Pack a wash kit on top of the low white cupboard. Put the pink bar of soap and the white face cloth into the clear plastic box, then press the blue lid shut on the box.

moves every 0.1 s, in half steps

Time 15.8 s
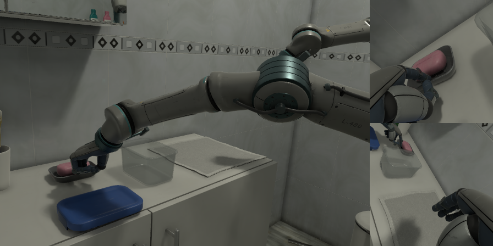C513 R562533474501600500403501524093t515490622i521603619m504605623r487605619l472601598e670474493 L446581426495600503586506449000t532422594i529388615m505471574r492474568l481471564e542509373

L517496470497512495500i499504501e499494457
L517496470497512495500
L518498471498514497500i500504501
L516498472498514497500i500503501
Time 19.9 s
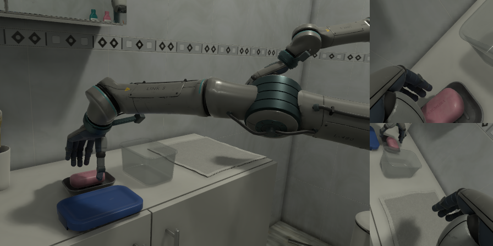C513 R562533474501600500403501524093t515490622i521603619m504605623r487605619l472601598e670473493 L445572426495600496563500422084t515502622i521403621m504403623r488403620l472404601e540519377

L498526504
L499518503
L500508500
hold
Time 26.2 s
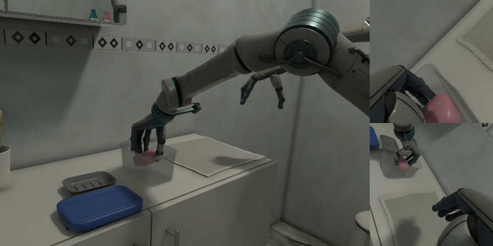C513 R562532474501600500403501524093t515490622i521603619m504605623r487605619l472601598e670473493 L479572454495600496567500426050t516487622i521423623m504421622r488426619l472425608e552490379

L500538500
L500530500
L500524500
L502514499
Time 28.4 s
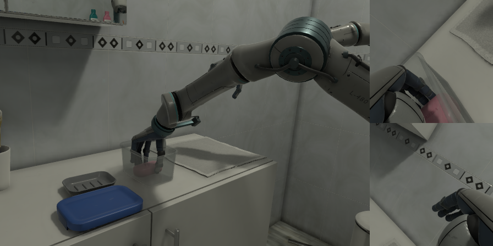C513 R530521488451587504421454541093t515490622i521603619m504605623r487605619l472602598e658475491 L480579454495600496567501426050t516487622i521423623m504421622r488425619l472425608e551493381

R446488494491488526500e469508494
R451494486489484520500e470510496
R457506481490482515500e470512496
R465516474489480509500e469514497
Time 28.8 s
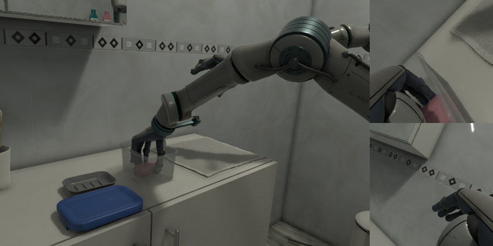C513 R519520485438578492425444535093t515490622i521603619m504605623r487605619l472602598e651477489 L480579454495600496567501426050t516487622i521423623m504421622r488425619l472425608e551493381

R471530473488478500500e469516497
R479540475489478493500e468516495
R485552478488482484500
R492560482490486478500
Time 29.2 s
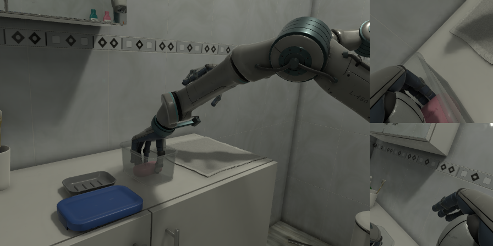C513 R514528479445580476417451527093t515490622i521603619m504605623r487605619l472602598e644480487 L480579454495600496567500426050t516487622i521423623m504421622r488425619l472425608e551493381

R499568489492490474500e470518496
R504572500494494469500e471520498 Lt500482496r500501501
R509576511498500464500e471518493
R511572519501506465500e474516490
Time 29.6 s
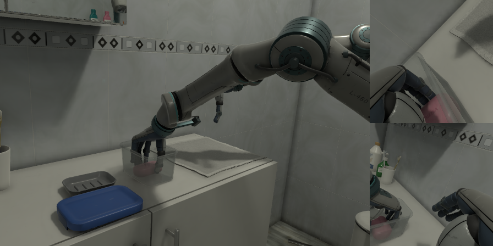C513 R515544478466589470407472524093t515490622i521603619m504605623r487605619l472602598e637484486 L480579454495600496567500426050t515486622i521423623m504421622r488424620l472425608e551493381

R515568526505512468500e475514489 Lr500504500
R517562534509516467500e478514489
R515556540511518471500e478514489
R513550543513520474500e478514489
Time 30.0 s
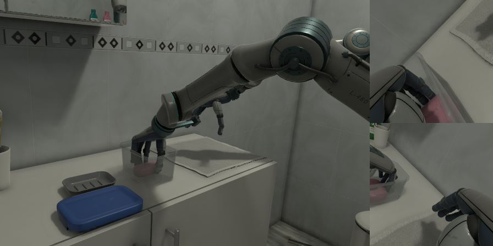C513 R519558485485596477406493533093t515490622i521603619m504605623r487605619l472602598e632487484 L480579454495600496567500426050t516486622i521423623m504421622r488424620l472425608e551493381

R512542546515522478500e480512489
R511532544515522482500e482512489
R510524542515522487500e485510490
R508518539515520489500e488510491
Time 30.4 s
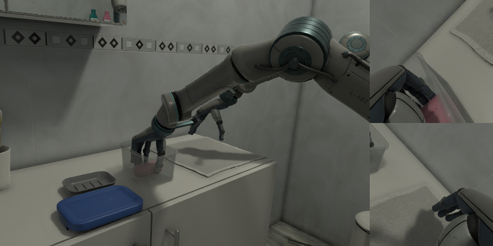C513 R522566495496599489412501547093t515490622i521603619m504605623r487605619l472602598e628490482 L480579454495600496567500426050t516486622i521423623m504421622r488424620l472425608e551493381

R505514534514518492500e489508493
R504510528510514494500e490506494
R503506521510510497500e493504495
R503504517508508498500e495504496
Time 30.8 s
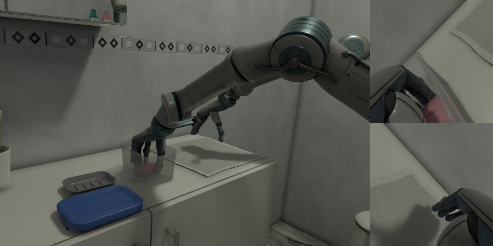C513 R523568502500600498418501557093t515490622i521603619m504605623r487605619l472602598e626492481 L480579454495600496567500426050t516486622i521423623m504421622r488424620l472425608e551493381

Re496502498
R500502504502502499500
hold
hold
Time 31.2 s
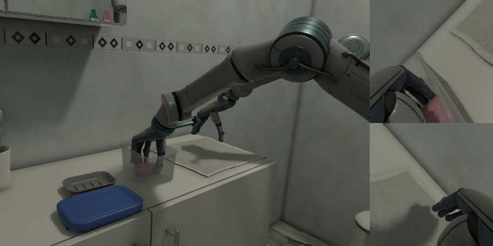C513 R524569503500600500419500559093t515490622i521603619m504605623r487605619l472602598e626492481 L480579454495600496567500426050t516486622i521423623m504421622r488424620l472425608e551493381

R499500498
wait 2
Rt500510500i500491503m500489500r500489500l500493504
Rt500512500i500489503m500488500r500488500l500492504
Rt500511500i500489503m500488500r500489500l500491504
Rt500510500i500490502m500490500r500491499l501492503
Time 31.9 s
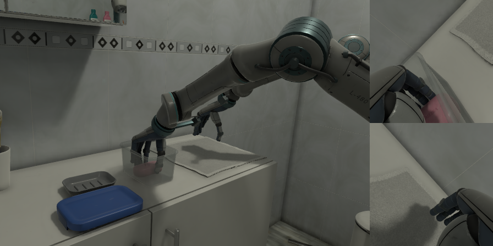C513 R524568503500600500419500559078t515501622i521593622m504594623r488594620l472594602e626492481 L480579454495600496567500426050t516486622i521423623m504421622r488424620l472425608e551493381

Rt500508500i500497501m500498500r500495500l501496502
Rt500502500i500498500m500497500r500498500l500503499
Rt500501500i500498500m500498500r500498500l500501500
Rm500499500l500498501
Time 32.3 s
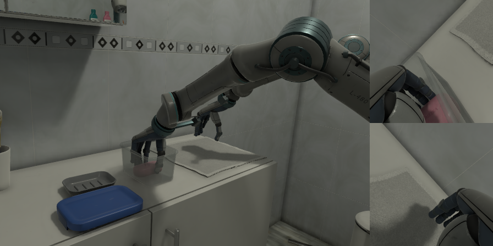C513 R524568503500600500419500559067t515506622i521589623m504589623r488589620l472592603e626492481 L480579454495600496567500426050t516486622i521423623m504421622r488424620l472425608e551493381

Rt501514499i500490501m500495500
Rt500501500i500499500m500499500
R498508501
R496524498
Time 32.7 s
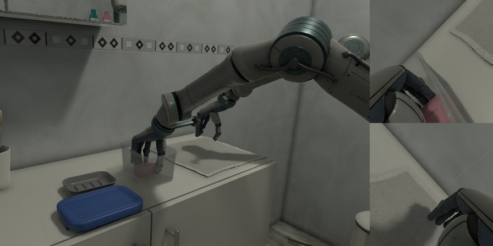C513 R524569503500600500419500559060t515511622i521585623m504587623r488588619l472589604e626492481 L480579454495600496567500426050t516486622i521423623m504421622r488424620l472425608e551493381

R495540496i500502500
R494552494499500503500
R494552497
R496544498
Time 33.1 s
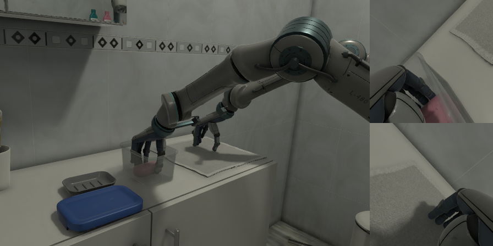C513 R523579502499600499419500559064t515508622i521587623m504587623r488588619l472589604e622496479 L480579454495600496567500426050t516486622i521423623m504421622r488424620l472425608e551493381

R497532499 Lt499483496i499515498m500502500r500505499
R499522498500498500500
R500516500
hold
